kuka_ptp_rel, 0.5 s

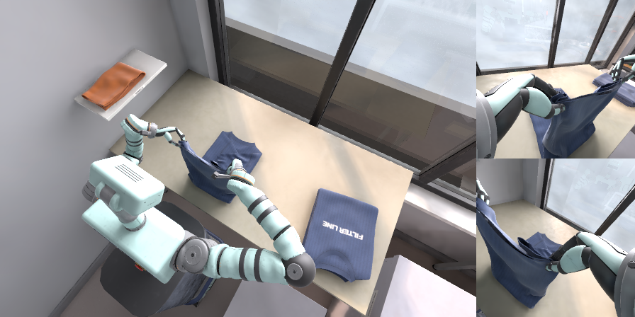R joints 113 93 -80 138 111 -59 93, 395 -127 287, -14 44 -89, 98 18 -7, 0, tips 12 31 106, 16 43 106, 4 41 106. L joints 43 31 10 139 117 -122 117, 394 110 286, -17 -79 -59, -98 17 6, 1, tips 12 -32 104, 18 -45 105, 3 -46 104. Torso joints 204. Base. Camera 103 -391 1151, 37 27 -89, 53 -84 -3

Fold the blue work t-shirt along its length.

R: PTP_REL {A1 -4.81, A2 -4.12, A3 -1.77, A4 -4.50, A5 -6.74, A6 3.50, A7 -1.76}
L: PTP_REL {A1 5.81, A2 4.24, A3 -9.08, A4 -6.01, A5 -2.15, A6 -6.31, A7 -2.76}
L: GRIP(0.0)
